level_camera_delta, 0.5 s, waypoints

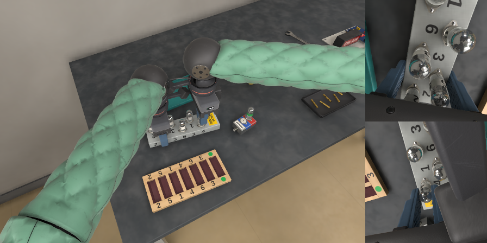R 31 531 388, 1 100 -1, -28 1 96, 17. L -90 578 367, 1 100 0, 27 0 -96, 60. Camera 1396, -4 82 58, 100 5 0

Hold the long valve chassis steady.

R500499500500500500515 L500500500500500501514
